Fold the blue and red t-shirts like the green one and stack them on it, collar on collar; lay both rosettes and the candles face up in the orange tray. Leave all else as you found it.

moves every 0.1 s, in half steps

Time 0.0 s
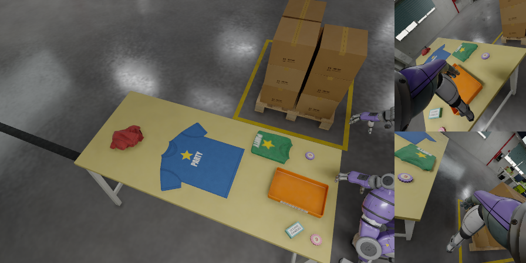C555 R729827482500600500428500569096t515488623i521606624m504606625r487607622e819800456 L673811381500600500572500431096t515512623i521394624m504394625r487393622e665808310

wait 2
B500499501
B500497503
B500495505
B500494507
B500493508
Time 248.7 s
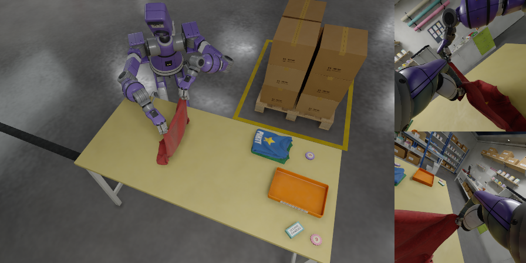C555 R438783452517597480561474426000t518546622i516559626m504550623r488550622e376767538 L461783515486596477549526583000t515458622i517442625m504445625r487449622e529782586

R486500505 L486500505 B504506499
R484502505 L484500507 B505507499
R486500507 L485500509 B506508499
R486500507 L486500507 B506508499
R484500507 L482500507 B506508499
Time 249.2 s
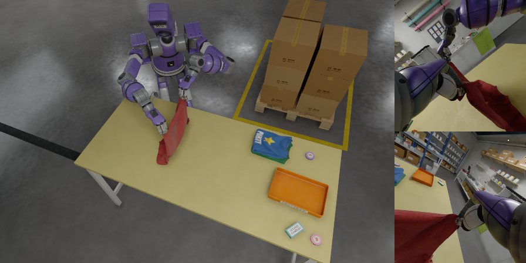C555 R438783452516597480561474425000t518546622i516559626m504550623r488550622e375768537 L461783515486596477549526583000t515458622i517442625m504445625r487449622e532782583

R479500509 L479500509 B506509499
R479500509 L477500509500498500500 B507510500
R481500509502498500500 L479500509 B507510500
R479500509 L479500509 B507510499
R475500509 L477500509 B507511498
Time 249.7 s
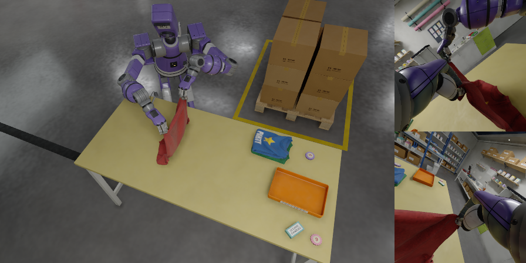C555 R438783452517597480562474425000t518546622i516559626m504550623r488550622e375770536 L461783515487596477549526583000t515458622i517442625m504445625r487449622e535782579

R475500511 L473498510 B508511499
R477500511 L475500513 B509512499
R477500509 L475502511e490490491 B509512499
R473500510 L473500510e489490489 B509512499
R473500512 L471498512 B509513499
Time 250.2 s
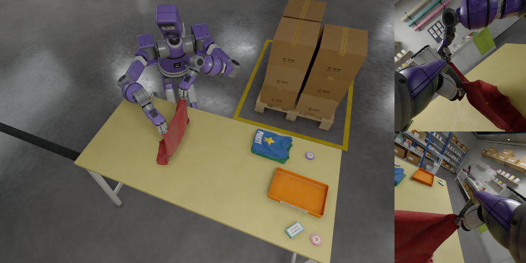C555 R437782452517597480561474425000t518546622i516559626m504550623r488550622e375771535 L461783515486596477549526583000t515458622i517442625m504445625r487449622e539780573

R471502512e469500510 L473500512 B509513499
R473498512 L471500512 B509513499
R473498512500498500500 L471500512500498500500 B510513499
R469502512 L469500514 B510514498
R471500510 L471500512 B510514498
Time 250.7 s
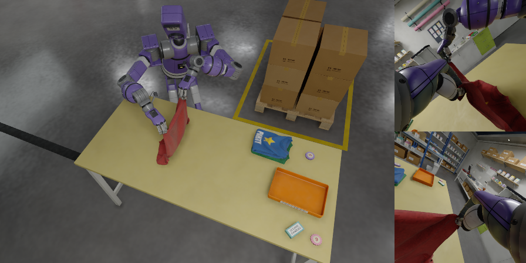C555 R437783452517597480561474425000t518546622i516559626m504550623r488550622e375772535 L461783515487596477549526583000t515458622i517442625m504445625r487449622e542780566

R471500512 L471500512 B510514499
R471500512 L469500514 B510514499
R469500512 L467500514 B510515499
R469500512 L469500512 B510515499
R469500514 L469498514 B511515499
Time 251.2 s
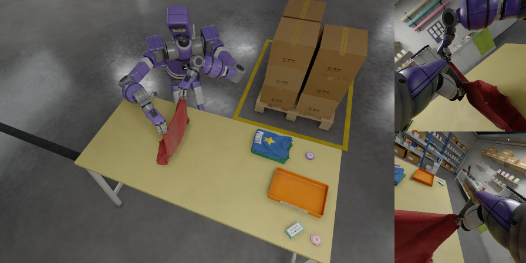C555 R437783452517597480561474425000t518546622i516559626m504550623r488550622e377773535 L461783515487596477549526583000t515458622i517442625m504445625r487449622e545779559

R469500514 L469500514 B511515498
R469500512500498500500 L467500512500498500500 B511515498
R469500512 L467500514 B511515499
R469500514 L467498514 B511515499
R469500512 L469500514 B510515499
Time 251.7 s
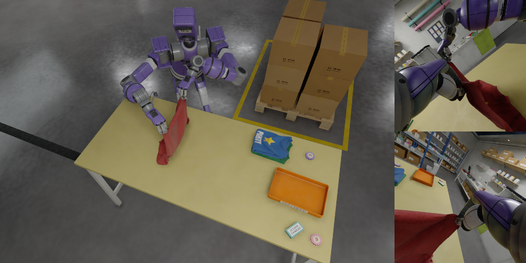C555 R437783452517597480561474425000t518546622i516559626m504550623r488550622e379774536 L461783515487596477549526583000t515458622i517442625m504445625r487449622e547778551

R469500512 L469500514 B510514498
R471500514 L469500514 B510514499
R469500514 L467500512 B510514499
R471500512 L469500512 B510515499
R473500512 L471500512 B510514498
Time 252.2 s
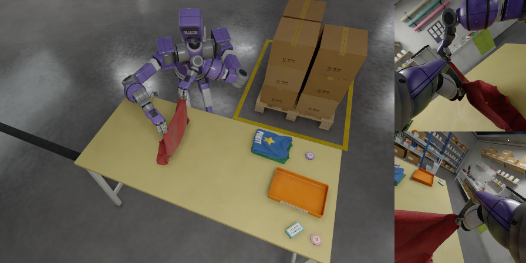C555 R437783452517597480561474425000t518546622i516559626m504550623r488550622e381775537 L461783515487597478549526583000t515458622i517442625m504445625r487449622e547776545

R469500512 L469500514 B510514498
R471500512500498500500 L471500512500498500500 B510513499
R471500512 L471500512e474486493 B510514499
R475500511e483494515 L473500512 B509513499
R473500510 L473500512 B509513499
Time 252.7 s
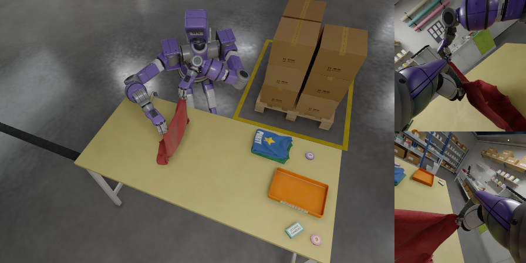C555 R437783452517597480561474425000t518546622i516559626m504550623r488550622e384774539 L461783515487597477549526583000t515458622i517442625m504445625r487449622e548774539

R473498510 L473498512 B509512499
R473500510 L471500510 B509512499
R475500511 L475500509 B508511499
R477500511 L475500511 B508512499
R477500511 L477500511 B508511499
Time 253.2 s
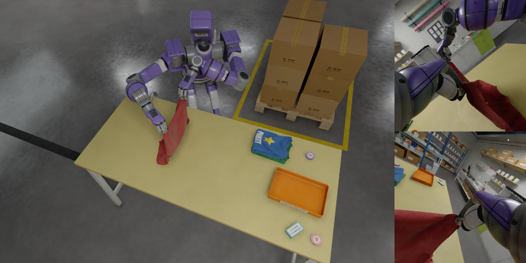C555 R437783452517597480561474425000t518546622i516559626m504550623r488550622e387774540 L461783515487597477549526583000t515458622i517442625m504445625r487449622e548773535

R479500509 L477500511 B508511499
R479500509502498500500 L479500509 B507510499
R479500509 L479500509500498500500 B507509499
R481500509 L481498509 B506508499
R482500507 L481500509 B506508499
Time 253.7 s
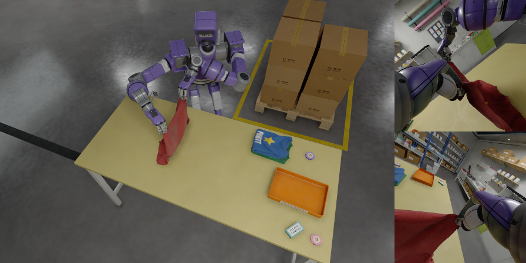C555 R437783453516597481561474425000t518546622i516559626m504550623r488550622e390774541 L461783515487597477549526583000t515458622i517442625m504445625r487449622e548772531

R484500507 L484500507 B505508499
R486500507 L484500507 B505508499
R488500505 L486500507 B505507500
R486500505 L486500505 B505506500
R488500503 L488500503 B504506500
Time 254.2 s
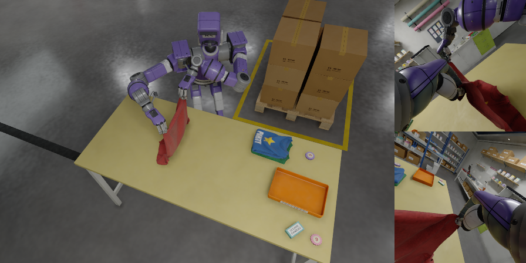C555 R437783452516597481561475425000t518546622i516559626m504550623r488550622e392773542 L461783515487597477549526583000t515458622i517442625m504445625r487449622e548771529

R488500505 L490500505 B504505499
R492500506 L492498506 B503505499
R492500504 L492498504 B503504499
R494500502 L492500504 B502503500
R494498502 L494500504 B502502500
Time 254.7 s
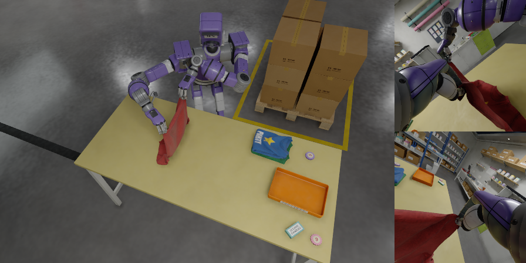C555 R437783452516597481561475425000t518546622i516559626m504550623r488550622e394773543 L461783515487597477549526583000t515458622i517442625m504445625r487449622e548770528

R496500502 B501502500
L498500500
R500500502 B501501500
L498500502
hold
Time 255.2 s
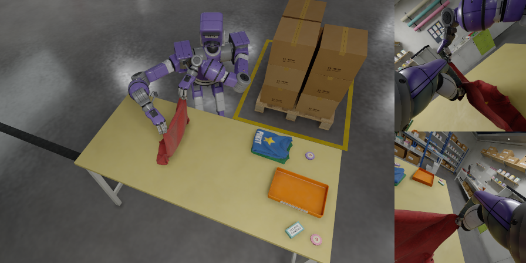C555 R437783453516597481561475425000t518546622i516559626m504550623r488550622e394773543 L461783515487596477549526583000t515458622i517442625m504445625r487449622e548770528

L500500500
hold
hold
hold
hold
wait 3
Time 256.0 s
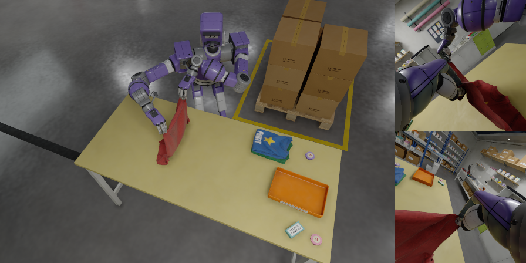C555 R437783452516597481561475425000t518546622i516559626m504550623r488550622e394773543 L461783515487596477549526583000t515458622i517442625m504445625r487449622e548770528

R508508496500502500500 L508508496e514498499
R518518493 L516518493e524496499
R531528490502504502500 L529528490502500498500e540494498
R537534486502508502500 L537534486504500498500e548490501
R541540486504508502500 L541538486504500498500e556494501
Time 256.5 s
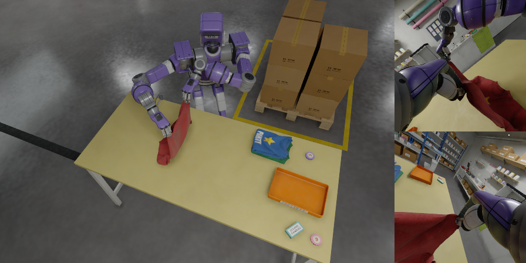C555 R443789450515597481558476422000t518546622i516559626m504550623r488550622e395775541 L467789513488597479550524583000t515458622i517442625m504445625r487449622e555769528

R541540486502508502500 L541538484504500498500e554504503
R543540486502506502500 L539540486e546518505
R541538484502506502500 L539540484504500498500
R541538484502506502500 L541540484504500498500
R541540484502506502500 L541540484
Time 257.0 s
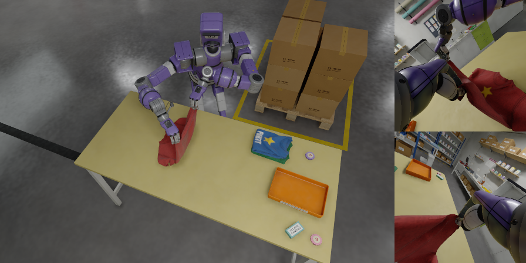C555 R454799446512598482554479418000t518546622i516559626m504551623r488550622e400778536 L478799509489598482550521584000t515458622i517442625m504445625r487449622e568774529

R541540486502506502500 L539538486502498498500
R541540486504506502500 L539540486504498496500
R541540486504506502500 L541540484504500496500
R541538484 L541538484504500498500
R541538484502504502500 L541538486
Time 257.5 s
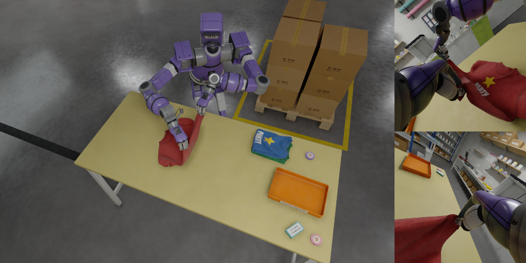C555 R465810442509598485550482416000t518546622i516559626m504551623r488550622e406783530 L488810505491598485550518585000t515458622i517442625m504445625r487449622e579780533

R541540484502504502500 L541540486504500498500
R541540484502504502500 L541540484
R539540486502502502500 L539538484504500498500
R539540486504500502500 L539540486
R541538484504500502500 L539540486504500498500
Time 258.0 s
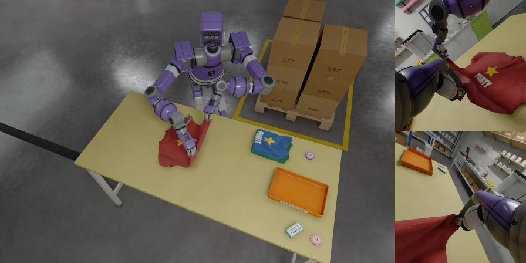C555 R475820439507599488549486414000t518546622i516559626m504551623r488550622e414787525 L499820501492599488550515585000t515458622i517442625m504445625r487449622e589786538

R541538484 L541540486504500496500
R541540484502500502500e535508480 L541540484
R541540486504500502500 L541538486502500498500
R541538486 L541538486504500498500
R541538486504500502500 L541538486504498498500
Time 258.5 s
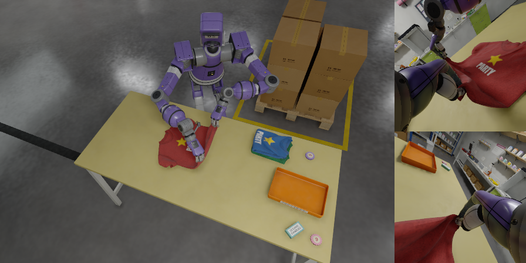C555 R486831435505599491549489414000t518546622i516559626m504550623r488550622e424790519 L510830498494599491551511586000t515458623i517442625m504445625r487449622e597790544

R541540484 L541540486504498498500
R539536484502500502500 L539540486504500498500
R541540486504500502500 L541540486
R541538484504502502500 L541540486502500496500
R541540484502502502500 L541538486504500496500
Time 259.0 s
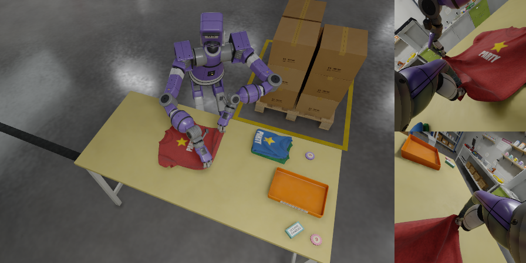C555 R497841431504600494549493413000t518546622i516559626m504550623r488550622e437794515 L520841494497600494551507586000t515458623i517442625m504445625r487449622e602793550

R541540484502500502500 L541540488
R539538486504500502500 L541540488504500498500
R541538484504500502500 L541540486504500498500
R541538484504500502500 L539538486504500498500
R541540484504500504500 L541540488504500496500e511500511
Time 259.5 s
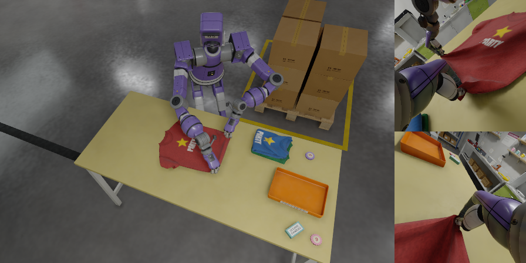C555 R507851427502600498549498413000t518546622i516559626m504550623r488550622e454796512 L531851491498600498551503586000t515458623i517442625m504445625r487449622e606795554

R539538484 L539538488e510498509
R533530488502500502500 L533530490502498498500
R523522491t501523488 L524522493
R512512497t500516493i504481493m501498499r500502500 L514512499502500498500t503481492i503516494m500507497r500499500
R506504498t498502499i504490496m500503501r500506500 L506504502t501496499i503507498m500501499r500494500
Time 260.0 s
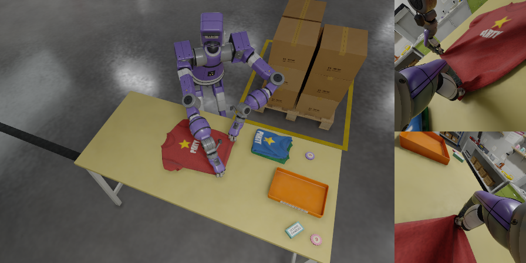C555 R513857425500600500549500413000t520546622i519559627m504551623r488551622e473793512 L537858490500600500551500586000t516458623i520442625m504445625r487448622e608795556

Rt496490502i503499499m500509502r500507500 L504500502t500506501i502499500m500496500r500493499
R502500498t494490502i501498499m500507502r500506500 L504498502t499507501i501499500r500494500
Rt495486502i501504499m500511502r500508500 L504500504t499511501i501495500m500494500r500493500
R504500500t498493501i501503500m500505501r500504500e530484500 L504500504t500506501i500497500m500497500r500496500
Rt500493500i500506500m500506500r500507500e528486502 L504500504t500506500i500495500m500495500r500494500
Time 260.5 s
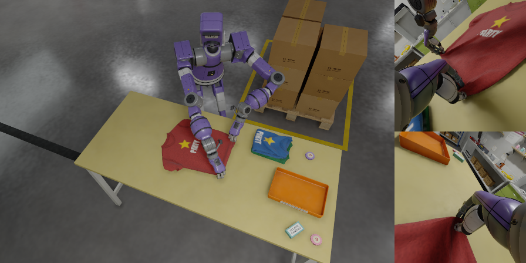C555 R514857425500600500549500413015t514531624i521561625m504563626r488561622e477791513 L538857490500600500551500586015t515469624i521439625m504438625r487438621e609795557

R502498500t501498500i500503500m500501499r500503500 L504498502t500502500i500497500m500498500r500497500
R500504502502500502500t501496500i500505500m500504500r500506500 L504500504t500504500i500495500m500495500r500495500
R500500500t500498500i500503500m500502500r500503500 L502500504t500502500i500497500m500497500r500498500
R504498500500500500500t500495500i500506500m500505500r500505500e502500498 L504500504t500505500i500495500m500495500r500495500
R504498498t500498500i500502500m500502500r500502500e496504498 L504500504t500503500i500498500m500498500r500498500
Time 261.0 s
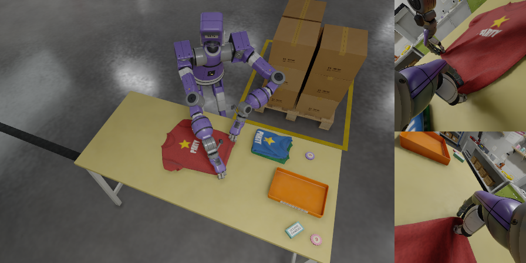C555 R515857425500600500549500413027t515526624i521568625m504568625r487568622e479790513 L539858491500600500551500586027t515474624i521432625m504432625r487432622e610795558

Rt500494500i500505500m500506500r500505500e496502498 L504500502t500506500i500495500m500495500r500494500
Rm500504500 L504500502
hold
hold
hold
hold
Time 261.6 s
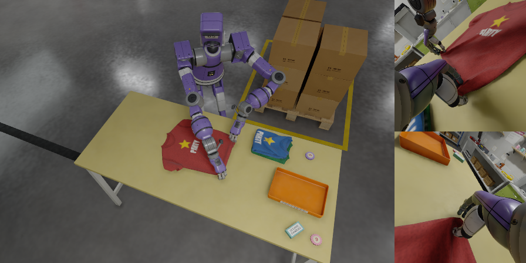C555 R515857425500600500549500413036t515521624i521572625m504572625r487572622e478790513 L540857492500600500551500586035t515479624i521428625m504428625r487427622e610795559

R502484500t500499500i500501500m500501500r500501500 L504484498t500501500i500499500m500499500
R504466500t500498500i500503500m500502500r500503500 L506466498t500502500i500497500m500498500r500498500
R502446500i500502500m500502500 L508446496i500498500m500498500
R502434504t500497500i500502500m500503500r500502500 L508434494t500503500i500498500m500497500r500497500
R494426508500502500500i500502500r500502500 L504428492i500498500
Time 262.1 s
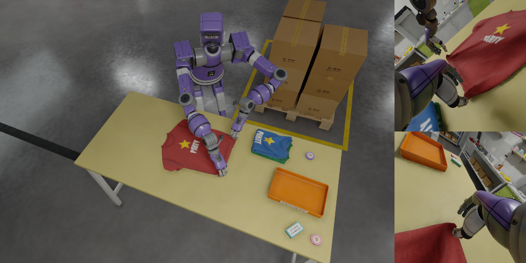C555 R515845425500600500549500413041t515519624i521575625m504575625r487576622e468789510 L542845491500600500551500586041t514481624i521425625m504425625r487424622e612790559

R481428515t500497500i500502500m500502500r500502500 L498434492t500503500i500498500m500498500r500498500
R467434520500504498500i500502500 L495440490500502500500i500498500e501464488
R457440524500506498500i500502500m500502500r500502500 L493444486t501502500i500498500m500498500r500498500
R448448527502508500500 L495452484500504500500
R444456529502508500500t501499500 L495460484t500501500
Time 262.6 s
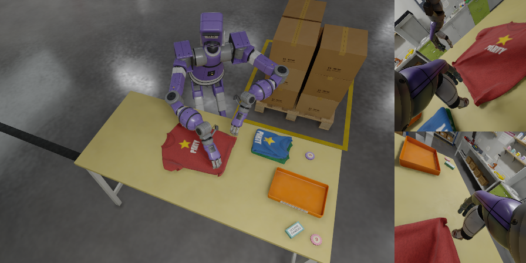C555 R505829431500600499544500410046t514517624i521578625m504578625r487578622e448785510 L541831487500600500552500585046t515484624i521422625m504422625r487422622e612782556

R440462531502508500500 L495466484502502500500i500499500r500499500
R436468530502510500500t500498500i500501500m500501500r500501500 L493472484502504500500t500501500m500499500r500499500
R434474530500510500500 L493476482
R432478532500508500500t500499500 L493480484500502500500t500501500i500499500r500499500
R432482532502508500500 L493482484500502500500
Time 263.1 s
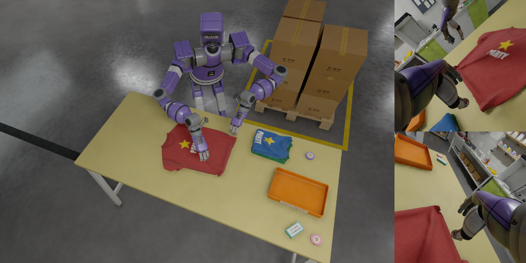C555 R488822439500600499537499407049t515515624i521578625m504579625r487579622e429783515 L539824483500600501554499584048t515485624i521421625m504421625r487421622e610779552

R430484532502510498500 L495486484498504500500
R432488532502510500500 L495490482
R432490532502510500500i500501500r500501500 L493492482500504500500t500501500m500499500
R432492532502510500500 L493494482
R430496532502510500500 L493496484500504500500
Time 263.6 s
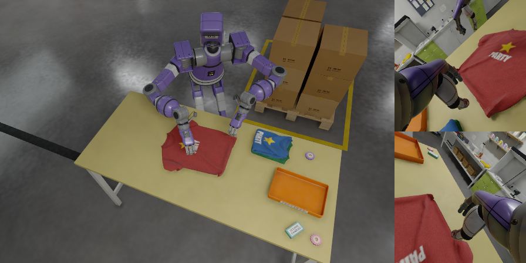C555 R470819448500600500528500404049t515515624i521579625m504579625r487580622e413782524 L537822478500600500557500582050t515486624i521421625m504421625r487420622e607778549

R442498527500506500500 L495496488
R461498518500504500500 L499498490
R481500511
R494500504
hold
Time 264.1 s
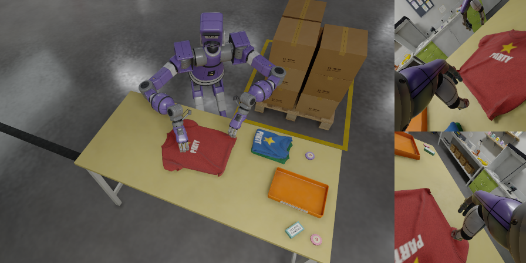C555 R463819452500600500525500403049t515515624i521579625m504579625r487580622e406781530 L537821477500600500558500582050t515486624i521421625m504420625r487420622e605778548

hold
B500501497
B499505487
L500500500 B498511472
B497517458
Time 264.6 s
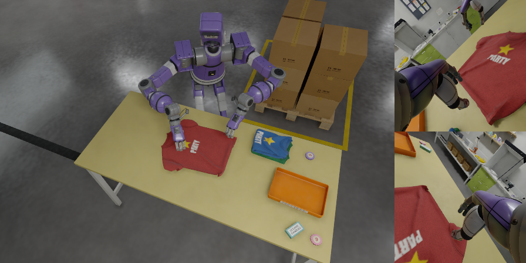C555 R456819455500600500520500402049t515515624i521579625m504579625r487580622e405781535 L532821476500600500562500578050t515486624i521421625m504420625r487420622e605778545

B496522446
R502500500 B496526436
L500500500 B496528429
B496530424
B496530423
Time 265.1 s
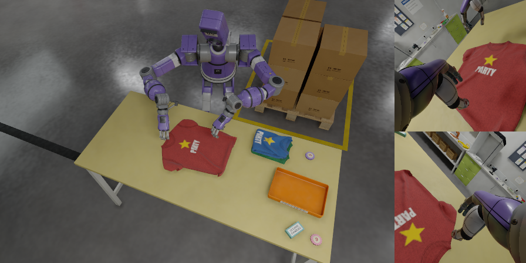C555 R433819475500600500496500400049t515515624i521579625m504579625r487580622e402781564 L511821478500600500579500561050t515486624i521421625m504420625r487420622e599778527

B496528429
B496527432
B497523441
B497518453
B498513466
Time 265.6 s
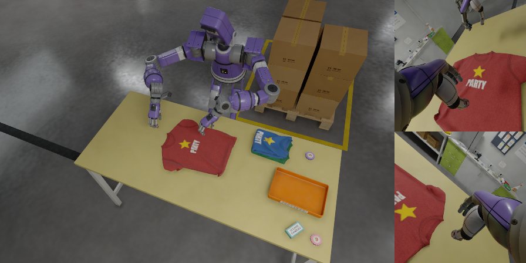C555 R417819497500600500474500403049t515515624i521579625m504579625r487580622e406781592 L494821483500600500590500543050t515486624i521421625m504420625r487420622e589778511

B499508480
hold
hold
hold
hold
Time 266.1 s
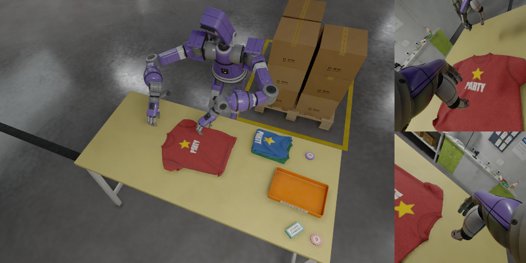C555 R416819499500600500472500404049t515515624i521579625m504579625r487580622e407781596 L492821483500600500591500541050t515486624i521421625m504420625r487420622e588778509

hold
hold
hold
R502500506 L518498497500494500500
R503498514502498500500 L541496492500488498500
R507496524504496500500 L565494486502480498500
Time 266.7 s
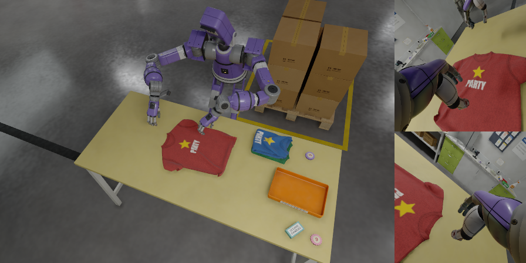C555 R416819501500600500473500404049t515515624i521579625m504579625r487580622e407781597 L496821482501600500590499544050t515486624i521421625m504420625r487420622e591777510

R508496531504496498500 L581492483502474496500
R508496533504496498500 L591494481502472496500
R508496533504496498500 L593492481502472496500e571486526
R508496533504496498500 L589492481504472496500e563484526
R508496533504496498500 L589490481502472496500
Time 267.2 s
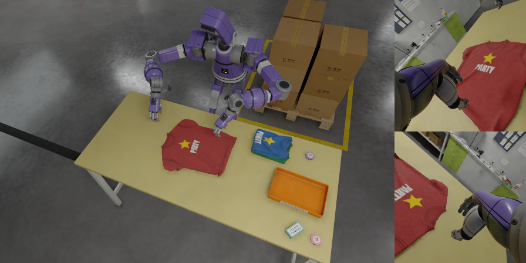C555 R419818509501600504476504403049t515515624i521579625m504579625r487580622e406780603 L519819478503600503576496565050t515486624i521421625m504420625r487420622e608775515

R508498533504496498500 L591492481502472496500
R508496531504496498500 L591492481504472496500
R508496533504496498500 L591494481504472496500
R508496533504494498500 L587492481504474498500
R506498526504496500500 L573494484502478498500
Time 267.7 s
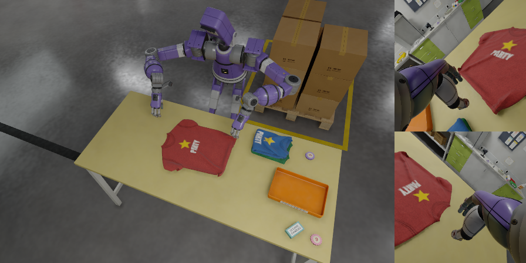C555 R421817518502600507480507402049t515515624i521579625m504579625r487580622e405778610 L543817473504600506557493582050t515486624i521421625m504420625r487420622e622773524

R505498518504498500500 L553496489502484498500
L526498494
R500500502
R500500500 L500500500
hold
R500500498 L500500500500498500500
